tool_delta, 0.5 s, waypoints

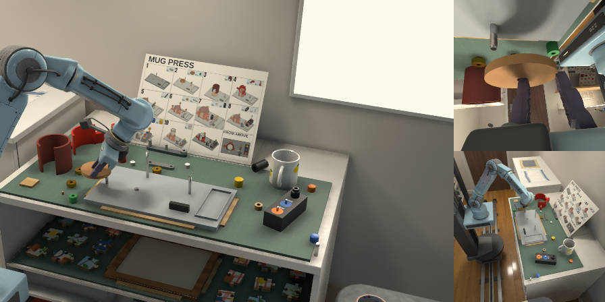R -315 804 1422, -58 81 -3, 9 3 -100, 31. Base. Camera 1762, 2 46 89, 100 -5 0

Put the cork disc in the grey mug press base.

R592513456498506501495
